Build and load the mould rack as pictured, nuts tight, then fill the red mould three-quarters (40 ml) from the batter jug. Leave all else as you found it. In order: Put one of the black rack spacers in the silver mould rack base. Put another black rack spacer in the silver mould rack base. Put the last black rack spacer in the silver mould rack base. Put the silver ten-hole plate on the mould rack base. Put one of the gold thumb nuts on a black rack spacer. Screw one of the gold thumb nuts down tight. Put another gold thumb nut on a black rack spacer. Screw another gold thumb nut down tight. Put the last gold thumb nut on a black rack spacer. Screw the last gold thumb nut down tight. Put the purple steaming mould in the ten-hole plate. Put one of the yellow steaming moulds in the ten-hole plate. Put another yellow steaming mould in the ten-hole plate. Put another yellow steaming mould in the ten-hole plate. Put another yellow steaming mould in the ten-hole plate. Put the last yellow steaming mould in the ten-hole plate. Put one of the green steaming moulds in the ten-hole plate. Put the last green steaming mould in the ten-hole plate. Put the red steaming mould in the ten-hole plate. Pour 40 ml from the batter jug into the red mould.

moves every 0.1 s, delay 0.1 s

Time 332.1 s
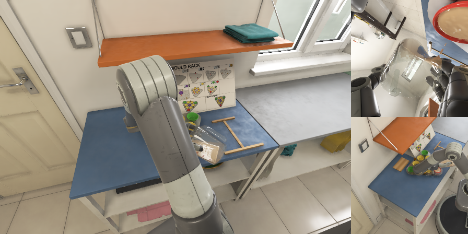C542 R526631357595525479508544589106t500436676i530560678m500566678r470558678e493537314 E469542

R507496497507500518500
R506497498507500518500
R505497498507500517500
R504497498505500514500
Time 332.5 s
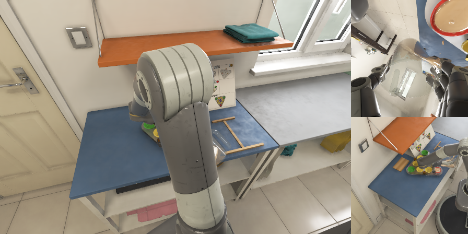C542 R528631356584552484497535594106t500436676i530560678m500566678r470558678e506529300 E469542

R503497499504500511500
R501499500502500506500
hold
hold
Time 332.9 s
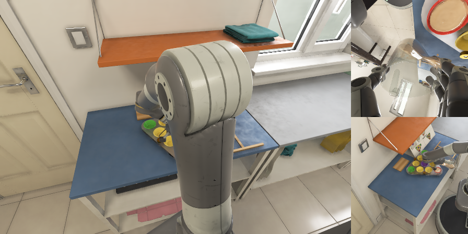C542 R529631356576564486492530595106t500436676i530560678m500566678r470558678e511527294 E469542

hold
hold
hold
R500499500
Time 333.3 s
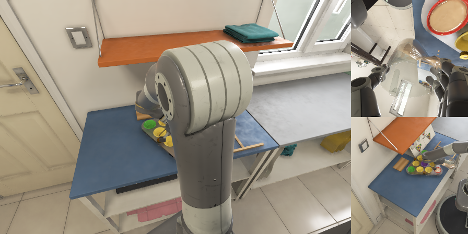C542 R529631356576564486492530595106t500436676i530560678m500566678r470558678e511527294 E469542

hold
hold
R499498500500500500500
R494494498500499501500
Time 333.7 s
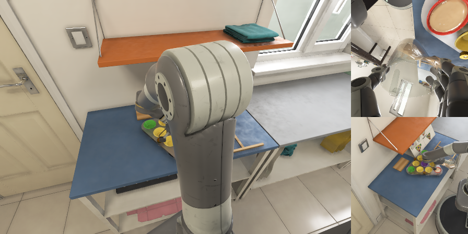C542 R529630356576564486492530595106t500436676i530560678m500566678r470558678e511527294 E469542

R487489496501498501500
R480483494501496502500
R474480493501495503500
R471477492501495503500
